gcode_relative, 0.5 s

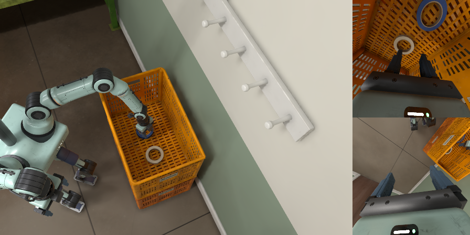R 286 -174 1182, 0 0 -100, 0 100 0, 94. L 373 376 587, 17 -6 -98, 29 96 0, 46. Camera 664 -239 2237, -9 42 -90, 94 35 6

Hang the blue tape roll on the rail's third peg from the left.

T2 G91 G1 X-50.5 Y25.0 Z-99.9 A-1.4 B-3.7 C-0.1 S46.4
